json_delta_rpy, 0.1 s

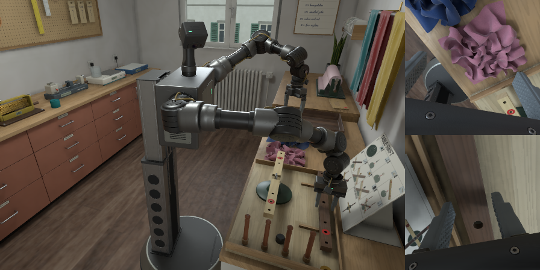R 663 -186 57, 0 0 -100, -99 14 0, 48. L 551 350 271, 0 0 -100, 61 -79 0, 110. Base. Camera 353 -1089 789, -19 87 -45, 98 22 0

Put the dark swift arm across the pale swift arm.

{"right": {"position": {"x": 0.0, "y": -0.6, "z": -5.0}}}
